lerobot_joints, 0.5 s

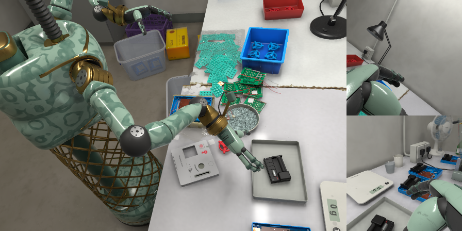R joints 127 96 33 110 23 81 -16, 347 -527 882, 63 -32 -71, -46 -89 -1, 81, tips 13 -16 100, 17 95 101, 3 96 101. L joints 133 21 67 140 15 57 22, 331 -104 1104, 10 -97 -24, -100 -9 -3, 81, tips 13 10 103, 18 -89 104, 3 -89 105. Torso joints 653. Camera 36 -778 1544, 24 59 -77, 82 -55 -17
{"right_j1.pos": 127.1, "right_j2.pos": 96.0, "right_j3.pos": 33.0, "right_j4.pos": 109.5, "right_j5.pos": 23.0, "right_j6.pos": 80.9, "right_j7.pos": -15.7, "right_grip.pos": 100, "right_thumb_x.pos": 12.6, "right_thumb_y.pos": -16.3, "right_thumb_z.pos": 100.0, "right_index_x.pos": 17.4, "right_index_y.pos": 94.8, "right_index_z.pos": 100.8, "right_middle_x.pos": 3.3, "right_middle_y.pos": 96.0, "right_middle_z.pos": 101.5, "left_j1.pos": 133.3, "left_j2.pos": 20.7, "left_j3.pos": 66.7, "left_j4.pos": 140.0, "left_j5.pos": 15.4, "left_j6.pos": 56.9, "left_j7.pos": 22.2, "left_grip.pos": 100, "left_thumb_x.pos": 12.7, "left_thumb_y.pos": 10.3, "left_thumb_z.pos": 103.3, "left_index_x.pos": 17.8, "left_index_y.pos": -89.0, "left_index_z.pos": 104.3, "left_middle_x.pos": 3.4, "left_middle_y.pos": -89.5, "left_middle_z.pos": 105.3, "t1.pos": 653.3}

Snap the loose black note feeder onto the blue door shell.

{"right_j1.pos": 108.1, "right_j2.pos": 71.2, "right_j3.pos": 24.3, "right_j4.pos": 88.2, "right_j5.pos": 33.1, "right_j6.pos": 64.2, "right_j7.pos": 6.7, "right_grip.pos": 100, "right_thumb_x.pos": 12.6, "right_thumb_y.pos": -17.7, "right_thumb_z.pos": 99.4, "right_index_x.pos": 17.6, "right_index_y.pos": 95.5, "right_index_z.pos": 100.5, "right_middle_x.pos": 3.3, "right_middle_y.pos": 95.8, "right_middle_z.pos": 101.2, "left_j1.pos": 133.8, "left_j2.pos": 20.8, "left_j3.pos": 67.0, "left_j4.pos": 140.3, "left_j5.pos": 15.9, "left_j6.pos": 56.8, "left_j7.pos": 22.2, "left_grip.pos": 100, "left_thumb_x.pos": 12.7, "left_thumb_y.pos": 10.2, "left_thumb_z.pos": 103.3, "left_index_x.pos": 17.8, "left_index_y.pos": -89.0, "left_index_z.pos": 104.3, "left_middle_x.pos": 3.4, "left_middle_y.pos": -89.5, "left_middle_z.pos": 105.3, "t1.pos": 651.8}
